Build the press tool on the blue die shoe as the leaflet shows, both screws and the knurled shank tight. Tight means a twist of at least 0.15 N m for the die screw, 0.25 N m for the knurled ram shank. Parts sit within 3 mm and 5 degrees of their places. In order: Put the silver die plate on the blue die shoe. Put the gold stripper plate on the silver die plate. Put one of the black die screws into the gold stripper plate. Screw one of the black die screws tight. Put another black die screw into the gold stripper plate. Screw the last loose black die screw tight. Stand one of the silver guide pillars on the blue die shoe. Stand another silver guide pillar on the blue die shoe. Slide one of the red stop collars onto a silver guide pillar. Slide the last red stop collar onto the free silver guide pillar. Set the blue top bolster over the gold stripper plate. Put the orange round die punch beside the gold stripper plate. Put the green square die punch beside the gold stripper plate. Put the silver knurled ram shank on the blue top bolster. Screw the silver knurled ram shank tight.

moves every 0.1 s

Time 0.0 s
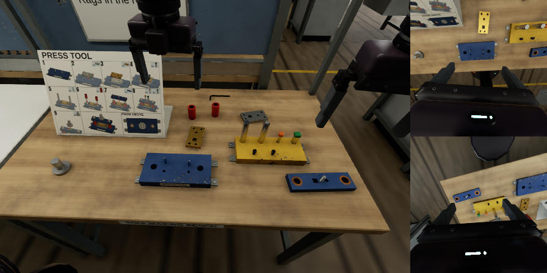C548 R566559305500600500402500519110e600491236 L484562343500600500598500481110e434490283

R499499499 L499499499
R499497499 L499497499
R500492499e499492502 L499492499e502493502
R500484498e500484502 L500484499e501484502
R499477498e499479502 L500477498e502479502
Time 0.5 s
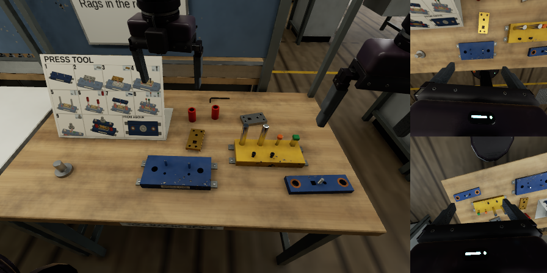C548 R566558304500600500402500519110e600492236 L484562343500600500598500481110e434491283

R499473498e496477502 L499473498e504478500
R499474499e496477502 L499474499e504479500
R499479499e498479502 L499479499e503480502
R500480499e499480503 L500481499e503481502
R500480499e500480503 L500481499e502481502
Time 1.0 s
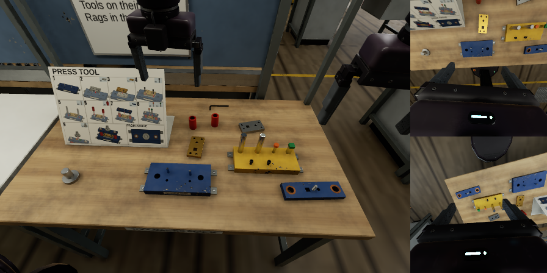C548 R566557304500600500402500519110e599492236 L484560343500600500598500481110e435490283

R499480499e499480503 L500479498e502480502
R499480499e499480503 L499480498e501481502
R499481499e500481503 L499481499e501481502
R499486499e503482504 L499486499e500483504
R500493499e502490503 L499493499e500490504
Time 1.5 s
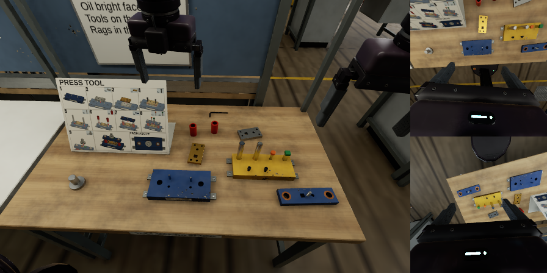C548 R566558305500600500402500519110e600491237 L484562343500600500598500481110e434490283

hold
hold
hold
hold
hold
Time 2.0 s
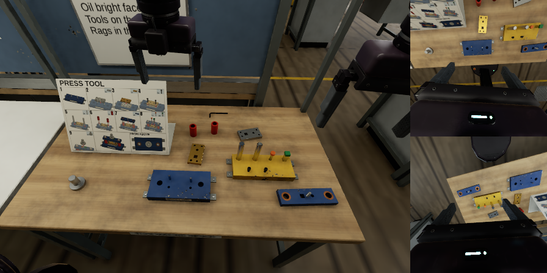C548 R566559305500600500402500519110e600491236 L484562343500600500598500481110e434490283

R499499498 B502499506
B506497518
B511494532
B515492545
B519491556
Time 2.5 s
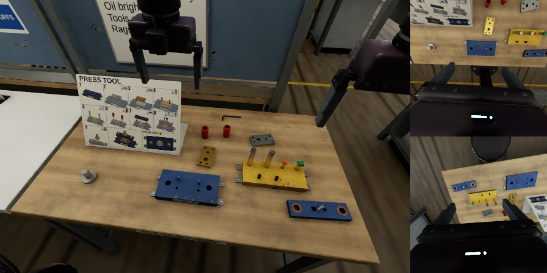C548 R566559305500600500402500519110e599491234 L484562343500600500598500481110e435490285

B522490565
B524489570
B525488571
B524488570
B522489566
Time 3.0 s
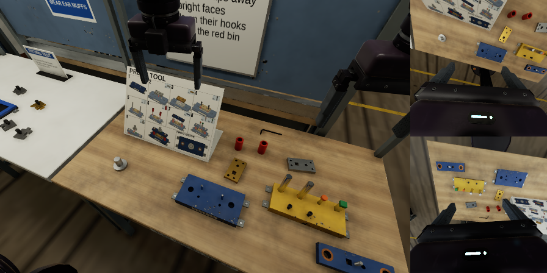C548 R566559304500600500402500519110e599491232 L484562343500600500598500481110e434490284

B520491558
B516493547
B511494535
B507496521
hold
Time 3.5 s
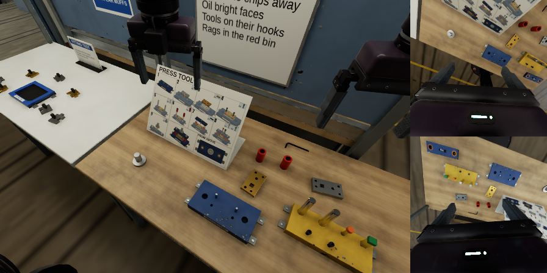C549 R566559304500600500402500519110e600491235 L484562342500600500598500481110e433490282

hold
hold
L500500499
hold
hold
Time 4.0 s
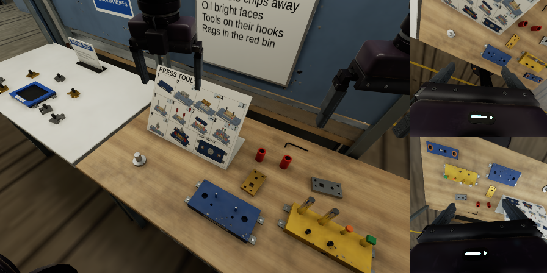C548 R566559305500600500402500519110e600491236 L484562343500600500598500481110e434490283

hold
hold
hold
L493507502500501500460
L486516507500503500460
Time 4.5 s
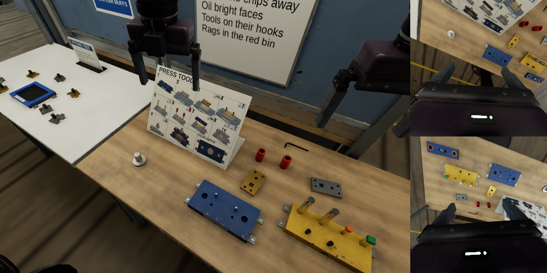C548 R566559304500600500402500519110e600491237 L483563343500600500598500481110e433490284

R499500500 L478525511500505500460
L473531514500506500500
L470534516500506500500e482518516
L470534515500507500460e483520516
L470534515501507500462e483522515
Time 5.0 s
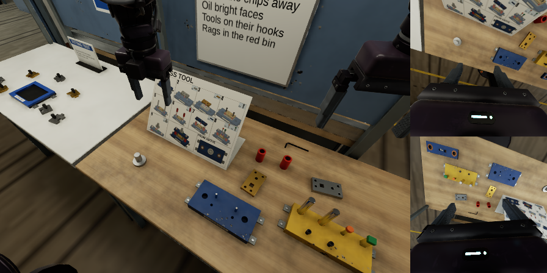C548 R566559304500600500402500519110e600491236 L467582352500600499595500468065e424498290

L470534515501507500500e484523515
L470534515500507500500e485525516
L471534516500506500500e487525515
L471535516501506500500e487527514
L471534516501507500500e488529514
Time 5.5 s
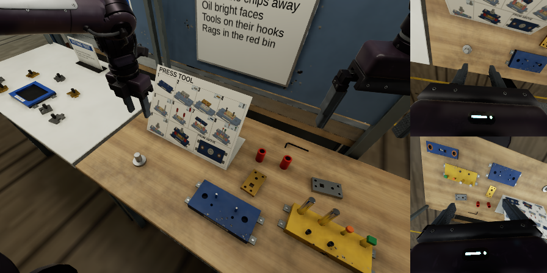C548 R566559304500600500402500519110e600491236 L453600361500600499591500458049e415512298

L472532514500506500500e491528513
L474529513500505500500e493527511
L480522510501505501500e496520508
L487515506
L495506502501501500500
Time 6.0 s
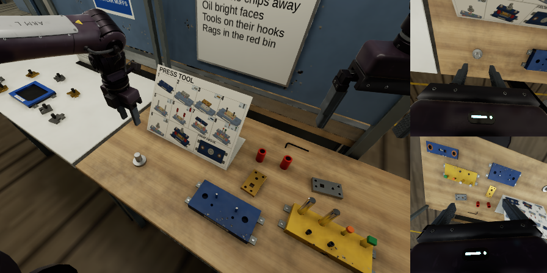C548 R566559304500600500402500519110e600491236 L440615368500600499586500449049e411524302

hold
hold
hold
hold
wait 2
L501499497
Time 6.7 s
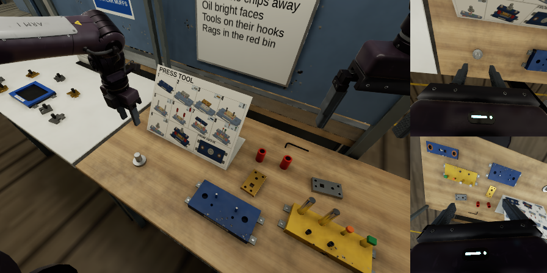C548 R566559304500600500402500519110e600491236 L440615368500600500586500449049e410524302

hold
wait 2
L500499499
R503499499
R506498500501501501500
R509496500502501501500
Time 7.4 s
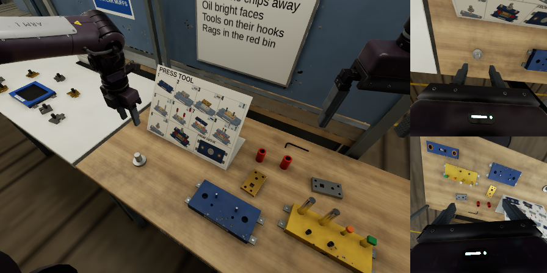C548 R567558305499600500402499519110e601491235 L440615368500600500586500449049e410524302

R514495500503502501500e503501493
R518494501504503502500e504501490
R521493501504503503500e505502488
R525493501505503503500e507503487
R528492500505503503500e508505485
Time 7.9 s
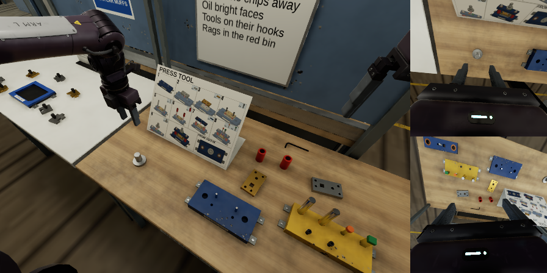C548 R576556306496600506403495523110e604493228 L440615368500600500586500449049e410524302

R530492499506503504500e509506483
R533493498507503504500e510508480
R536494497507504504500e511510480
R537496495507504505500e512513480
R538498494508503506500e513515479
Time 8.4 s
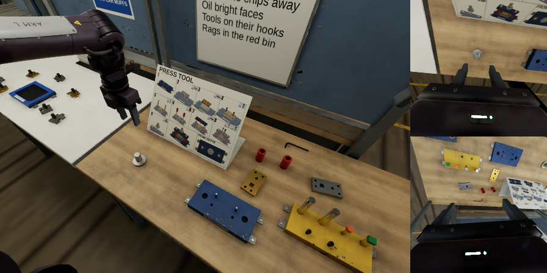C548 R596552305487597520406482528110e611499216 L440615368500600500586500449049e410524302

R538502494508502506500e514518478
R538505493509502507500e514521480
R536509493509502507500e515524481
R534514493509501507500e515526483
R530519494508499507500e514528486
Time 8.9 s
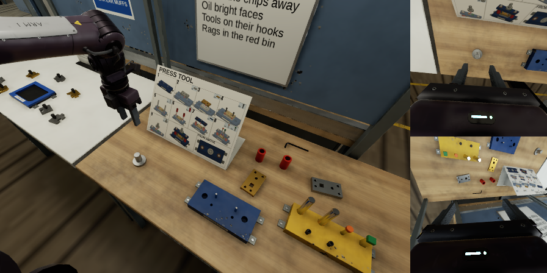C548 R616556302475590537410464526110e619512203 L440615368500600500586500449049e410524302

R527524496508498507500e514531490
R522529499508497507500e515534493
R516534501507496507500e515535497
R509538503506495506500e514535502
R503542506506493504500e513537507
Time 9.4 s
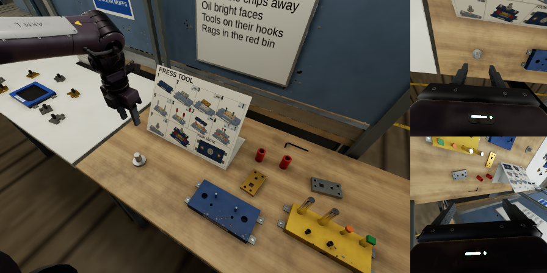C548 R627574303460579547415449514110e626531200 L440615368500600500586500449049e410524302

R496544509505491503500e512535511
R489545512504490503500e511534518
R482544514504488502500e510533522
R477543516504486500500e508530527
R473541517503484498500
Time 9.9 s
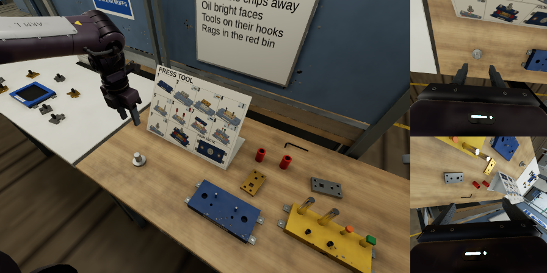C548 R621598311447573543417445491110e632548209 L440615368500600500586500449049e410524302

R469539517503483497500
R468536516503483496500e503519534
R468532515503482494500e501510535
R469527515503481492500e498504537
R472525513503481491500e498502538
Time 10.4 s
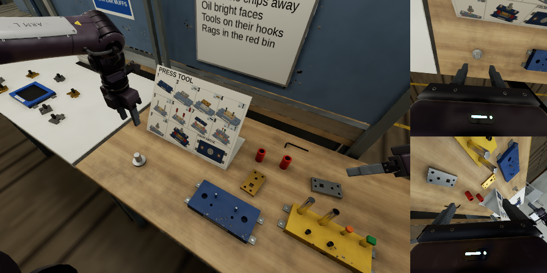C548 R604618320441576527421453459110e633556227 L440615368500600500586500449049e410524302

R476523511503481490500e496499537
R481520509503481489500e495495536
R487517507502481488500e493492536
R492514506502482487500e492489533
R497512506502483487500e489487530
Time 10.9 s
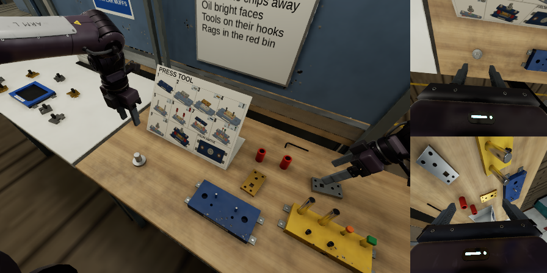C548 R595629325451587510434471431110e630553244 L440615368500600500586500449049e410524302

R501509506502484486500e490485528
R506505505502485486500e490483524
R510502505502486486500e489483522
R513500504501487487500e488483521
R515498504501488487500e488483519
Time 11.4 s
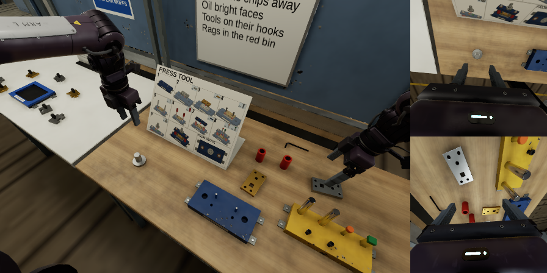C548 R599632329471596503450487414110e625544255 L440615368500600500586500449049e410524301

R517496504501490488500e489485516
R517494504500491489500e489485514
R516493503500492490500e489486513
R514493503500494491500e491488510
R513494502500495493500e492490509
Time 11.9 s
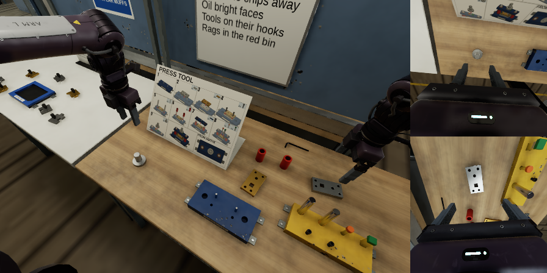C549 R609629332493600500465497406110e620536260 L440614367500600500586500449049e410524301

R511495501500496494500e493492507
R508495500500497495500e494495506
R505496500500498497500e496497504
hold
hold
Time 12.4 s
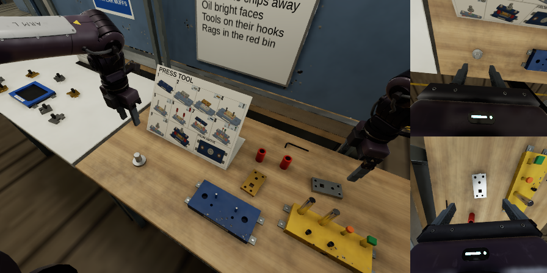C549 R613627332500600500470500405110e619533262 L440615367500600500586500449049e410524301

hold
hold
hold
R499499498
R499498497
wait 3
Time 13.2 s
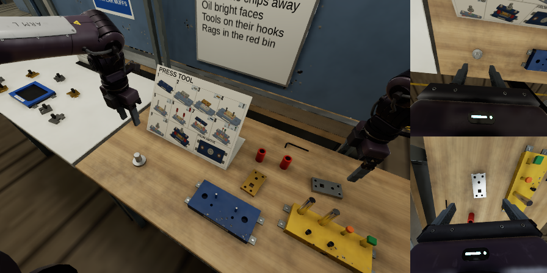C548 R613627332500600500470500405110e619533261 L440615367500600500586500449049e410524301

R499512499500500500470
R499525499
R500536499e500524509
R500542499e502532507
R501545498
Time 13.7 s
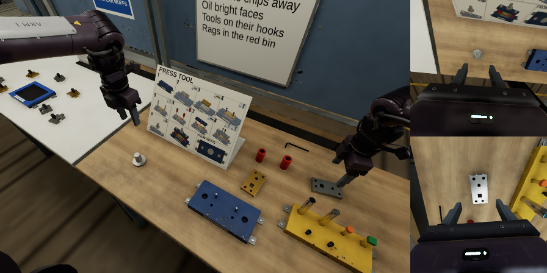C549 R613645332500600499470499405080e620542264 L440615368500600500586500449049e410524301

R501542498
R500533498
R499524498
R499512499
hold
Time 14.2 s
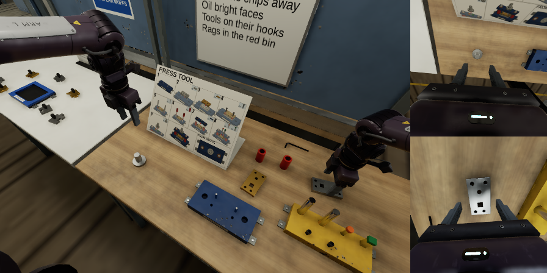C549 R613659332500600499470499405080e618551267 L440615367500600500586500449049e410524301

hold
hold
hold
R502506496
R504514494501501500500
R503518495
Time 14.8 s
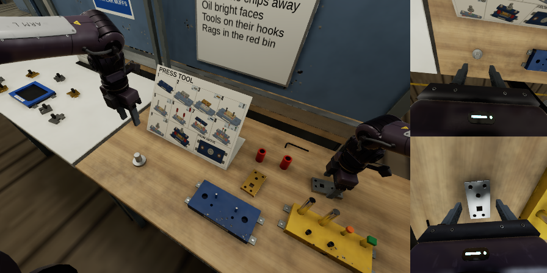C549 R614663331500600500469500405080e618552267 L440615367500600500586500449049e410524301

R501516497
R500509498
R500502499500500499500
hold
hold
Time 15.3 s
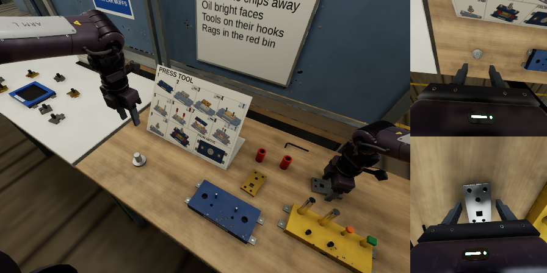C549 R614666331500600500469500405080e618555268 L440615367500600500586500449049e410524301

R499499499500500500460
R500499499500500500460
R500499499500500500460
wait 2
R499499498500500500460
R499499498500500500460
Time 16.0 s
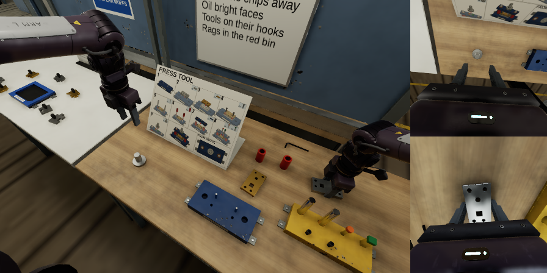C549 R614666331500600500469500405055e618555268 L440615367500600500586500449049e410524301

R499499499500500500490
R499497499500500500490
R496487499500500500490
R492476500500498500500
R481474502501486500500
